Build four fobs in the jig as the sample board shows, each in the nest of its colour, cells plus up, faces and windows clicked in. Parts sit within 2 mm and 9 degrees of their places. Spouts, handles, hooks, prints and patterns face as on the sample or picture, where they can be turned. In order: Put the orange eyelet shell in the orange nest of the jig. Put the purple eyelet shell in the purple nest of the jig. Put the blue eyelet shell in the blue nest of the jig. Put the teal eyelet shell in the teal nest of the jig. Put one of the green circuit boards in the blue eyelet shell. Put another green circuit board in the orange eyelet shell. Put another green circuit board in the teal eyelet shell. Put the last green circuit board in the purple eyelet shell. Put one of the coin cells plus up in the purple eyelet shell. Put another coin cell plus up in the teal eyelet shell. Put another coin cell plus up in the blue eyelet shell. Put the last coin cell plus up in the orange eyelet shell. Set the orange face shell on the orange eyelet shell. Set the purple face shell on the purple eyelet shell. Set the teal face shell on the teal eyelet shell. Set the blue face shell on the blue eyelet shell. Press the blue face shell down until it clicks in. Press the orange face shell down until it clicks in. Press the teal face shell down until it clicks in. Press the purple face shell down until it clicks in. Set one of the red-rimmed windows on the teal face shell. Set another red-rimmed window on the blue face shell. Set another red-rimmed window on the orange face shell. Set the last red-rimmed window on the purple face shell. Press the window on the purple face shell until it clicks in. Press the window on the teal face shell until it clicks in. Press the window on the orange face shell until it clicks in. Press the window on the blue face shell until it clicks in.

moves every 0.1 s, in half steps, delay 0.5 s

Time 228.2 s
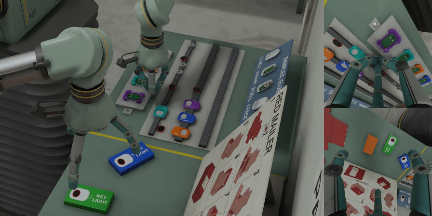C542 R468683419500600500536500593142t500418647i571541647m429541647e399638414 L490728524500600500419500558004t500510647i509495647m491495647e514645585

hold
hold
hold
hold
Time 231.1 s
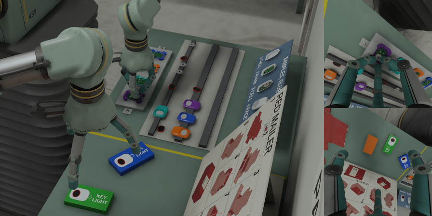C542 R468683419500600500536500593142t500418647i571541647m429541647e399638414 L484731524500600500426500567006t500511646i510494646m490495647e514646582

Lt500476484i471517476m529517475
L499530504t500468475i463521462m537522461
Lt500470477m536521463
Li465521464
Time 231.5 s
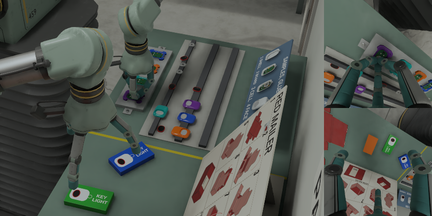C542 R468683419500600500536500593142t500418647i571541647m429541647e399638414 L484733524500600500426500567000t500507647i507496647m494496647e514647582

hold
hold
L499508504t500471478i465520465m535521464
L499492504t500479485i473516476m527516476
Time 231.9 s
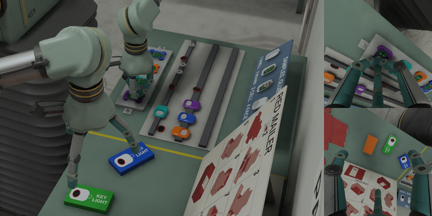C542 R467683419500600500536500593142t500418647i571541647m429541647e399638414 L484733524500600500426500567000t500505646i505497646m495497646e514648582

L499484504t500496496i492505493m508506493
L499476504t500509500i506497500m493497500
L507470515499496498500t500509501i508496501m492496501
L521470529499490498500
L547476552500480500500
L570484573500470500500
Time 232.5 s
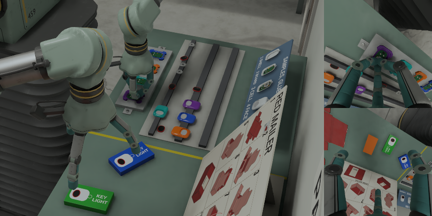C542 R468683419500600500536500593142t500418647i571541647m429541647e399638414 L485733524500600500426500567000t500505646i505497646m495497646e514647582

L591490592500462500500m499499500
L598494602500460500500
L598496602500460500500
L589502594500462500500
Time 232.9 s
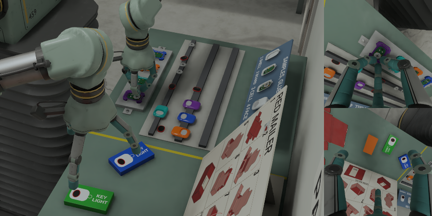C542 R467683419500600500536500593142t500418647i571541647m429541647e399638414 L488728528500600500423500563013t500515646i513493646m488493647e515643588

L570508573500470500500
L549514552500478500500
L526512530
hold
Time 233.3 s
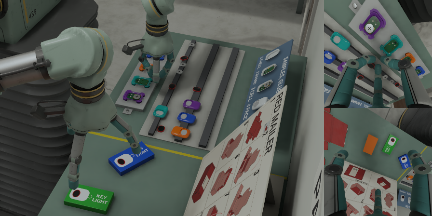C542 R468683419500600500536500593142t500418647i571541647m429541647e399638414 L502727542500600500412500547014t500515647i513493647m487492647e516642609

hold
hold
L499506502499500498500
L499514502
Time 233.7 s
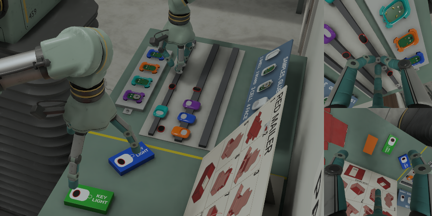C542 R468683419500600500536500593142t500418647i571541647m429541647e399638414 L514729554499600500405499531014t500515647i513493647m487492647e515644620

L499520502
L498520501
L498516501
L499512502
L499506502
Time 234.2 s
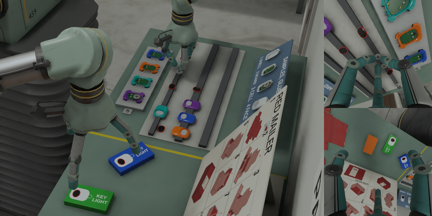C542 R468683419500600500536500593142t500418647i571541647m429541647e399638414 L515730555500600500405500530014t500515647i513493647m487492647e515645620

hold
L499500502
Li500499500
hold
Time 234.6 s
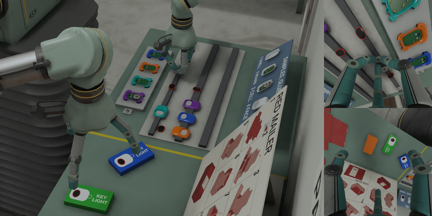C542 R468683419500600500536500593142t500418647i571541647m429541647e399638414 L515734554500600500405500530014t500515647i513493647m487492647e515647620

Lt500496500i496501500m503502500
Lt500495500i496502500m504502500
Lt500495500i496502500m504502500
Lt500498499i498501499m502501499
Lt500494497i492504496m508504496
hold
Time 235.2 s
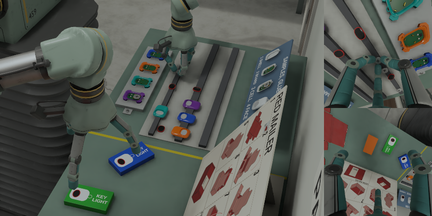C542 R468683419500600500536500593142t500418647i571541647m429541647e399638414 L515734555500600500405500530013t500514647i513493646m487493646e515647620

hold
L499500502i494504497m506504497
hold
hold
L499498502
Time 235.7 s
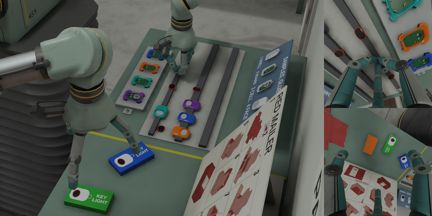C542 R468683419500600500536500593142t500418647i571541647m429541647e399638414 L515734554500600500405500530005t500510646i509494646m490494646e515647620

hold
L499496502
L499494502
L499492502
